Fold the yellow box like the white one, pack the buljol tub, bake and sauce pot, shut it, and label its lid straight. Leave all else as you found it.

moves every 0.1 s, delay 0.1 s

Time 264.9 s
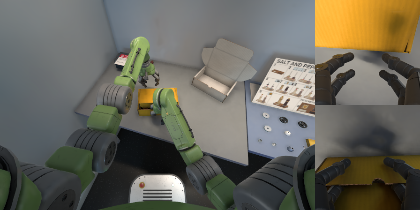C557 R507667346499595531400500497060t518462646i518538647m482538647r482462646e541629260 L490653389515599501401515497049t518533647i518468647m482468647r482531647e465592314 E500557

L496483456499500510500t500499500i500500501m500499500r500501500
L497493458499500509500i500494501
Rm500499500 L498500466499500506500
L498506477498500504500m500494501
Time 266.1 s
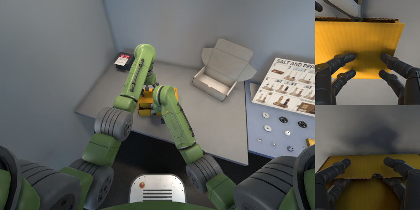C557 R507662345499596529400500497060t518462646i518538647m482537647r482461647e541627261 L488650368500600500400500497045t518531646i518470646m482469647r482531647e466598295 E500557

R501480488498500500500 L500502498
R503483482497500500500m500501500r500501499 L500504497
R508485478497500500500 L500507497
R523486480496500499500 L500509496i500498501
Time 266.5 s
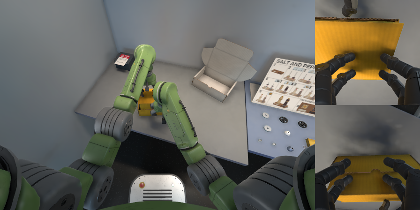C557 R508655339499597526400500497060t518462646i518538647m482538647r482462647e541624260 L488651368500600500400500497045t518531646i518470646m482469647r482531647e466598294 E500557

R536485485 L500511496
R538487488497500500500 L501512496i500498501
R532489491 L501511496
R518493495 L500511496
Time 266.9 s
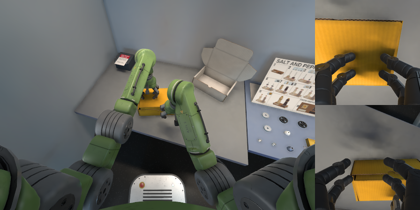C557 R522649333499598522400499497060t518462646i518538647m482538647r482463647e546621254 L488655367500600500400500497044t518531646i518470647m482469647r482531647e466601294 E500557

R506498497499501499500 L499510497i500497501
L499508498
L499506499i500498500
L499506499i500500499
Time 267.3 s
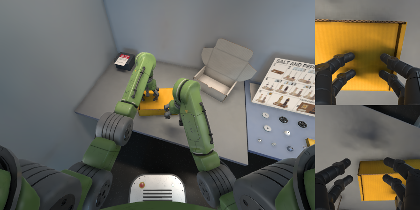C557 R525648332500598521400500498060t518462646i518538647m482538647r482463647e547620253 L488658366500600500400500497046t518531646i518468647m482469646r482531646e466603293 E500557

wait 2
Li500501500
Lr500500501
R499500501
hold
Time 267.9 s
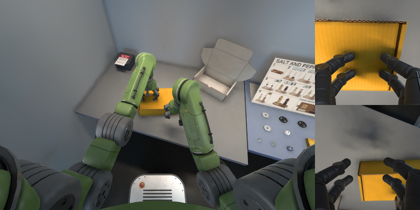C557 R525648333500598521400500498060t518462646i518538647m482538647r482463647e547620254 L488658367500600501400500497046t518531646i518469647m482469646r482531646e466604293 E500557

Lm500500501
R500500500
hold
Rt500503500i500497500m500497500r500503500 L499503499t500498500i500503500m500502501r500498501
Rt500505500i500495500m500495500r500505500 L499492499t500495500i500505500m500504501r500496501
Ri500495500 L497480500500499499500i500505500m500505500r500495500
Rt500505500i500495500m500495500r500505500 L486474508505494495500t500495500i500505500m500506500r500494500
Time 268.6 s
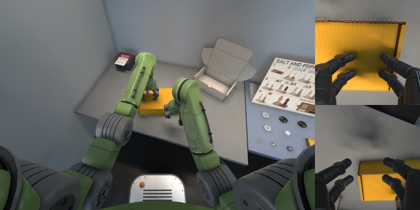C557 R525648333500598521400500498055t518464647i518536647m482536647r482465647e546620254 L488657366500600500400500497041t518529646i518471647m482470647r482530647e466603293 E500557

Rt500505500i500495500m500495500r500505500 L472480515509488490500t500498500i500504499m500505499r500495499
Rt500505500i500495500m500495500r500505500 L460491523512483486500t500488497i500517495m500518495r500482495
Rt500505500i500495500m500495500r500505500 L453501528514480483500t500498499i500504499m500504499r500496499
Rt500505500i500494500m500495500r500505500 L450507530516478483500t500490497i500514496m500514496r500486496
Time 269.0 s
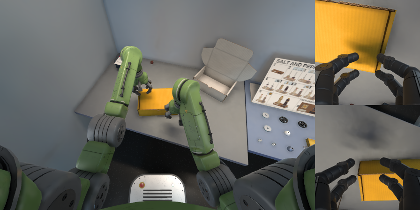C557 R525648332500598521400500498044t518470647i518530647m482530647r482470647e546620253 L478649373512598513403514482027t518522646i518479645m482479646r482521646e458603290 E500557

Rt500505500i500494500m500495500r500505500 L450508531517478483500t500505502i500493503m500493503r500507503
Rt500505500i500494500m500495500r500505500 L451508531517478483500m500493502r500507502
Rt500505500i500494500m500495500r500505500 L451507530517477483500
Rt500505500i500494500m500495500r500505500 L452507530517477483500
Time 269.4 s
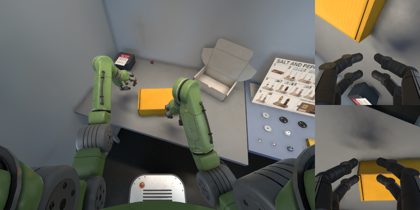C557 R525648332500598521400500498031t518477647i518523647m482525647r482476647e547620253 L457652387528587541420545459024t518521646i518481646m482481646r482519646e447612286 E500557

Rt500505500i500494500m500495500r500505500 L452508530517478482500
Rt500505500i500494500m500495500r500505500 L452508531518477482500
Rt500505500i500494500m500495500r500505500 L452508531517477483500
Rt500505500i500494500m500495500r500505500 L453508531517477483500
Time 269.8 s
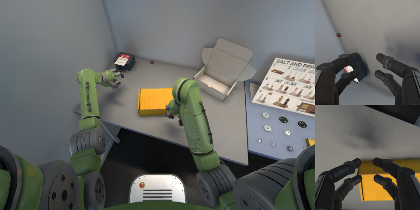C557 R525648332500598521400500498018t518483646i518517647m482519647r482482647e547620253 L436655402530565569452573452029t518523647i518477647m482477646r482523646e439618284 E500557

Rt500505500i500494500m500495500r500505500 L455507530517478483500
Rt500505500i500494500m500495500r500505500 L460507526515480485500
Rt500505500i500494500m500495500r500505500 L467505522512483488500
Rt500505500i500494500m500495500r500505500 L481503512507489493500
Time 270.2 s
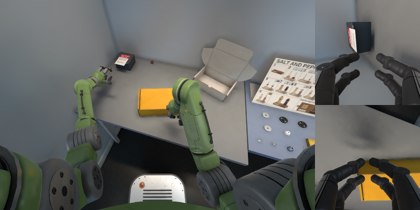C557 R525648332500598521400500498005t518489647i518510647m482513647r482487647e547620253 L417658416519541589487591461030t518523647i518477647m482477646r482523646e433622288 E500557

Rt500505500m500495500r500505500 L494501503
Rm500495500r500505500
Rt500502499i500496498m500498499r500502499
Rt500505498i500492497m500494498r500506498
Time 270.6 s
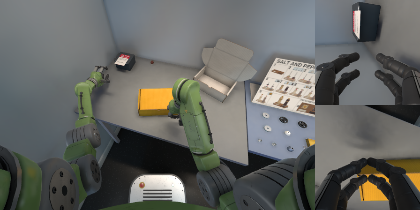C557 R525648332500598521400500498000t518493647i518507648m482508647r482493647e547620253 L411659419512534593496594466030t518523647i518477647m482477646r482523646e432622290 E500557

Ri500492497
R501500499i500493497m500495498r500505498 L502500500
L502499501
L502499500
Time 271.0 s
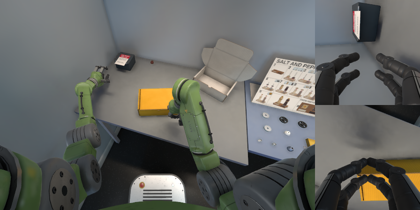C557 R525648332500598521400500498000t518494647i518506648m482507647r482494647e547620253 L412659419512534593496594466030t518523647i518477647m482477646r482523646e432622290 E500557

Rt500504498
Ri500494497
hold
B499504495
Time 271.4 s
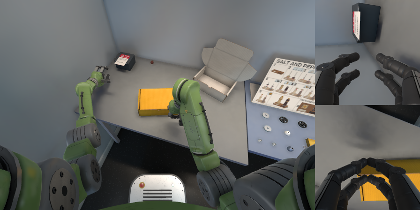C557 R525648332500598521400500498000t518494647i518506647m482506646r482494646e547620253 L412659419512534593496594466030t518523647i518477647m482477646r482523646e432622291 E500557

Rm500496498 B498515481
R500499498t500503498i500494497r500504498 B497528463
B497538450
Ri500495497 B496540448
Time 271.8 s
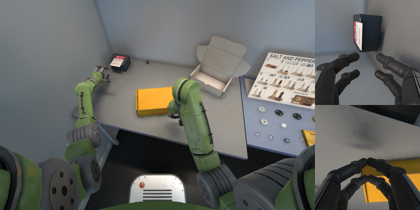C557 R524648332499598521400500498000t518493647i518506647m482507646r482494646e546620254 L411659419512534593496594466030t518523647i518477647m482477646r482523646e431622289 E500557

B496534457
B498520474
hold
hold
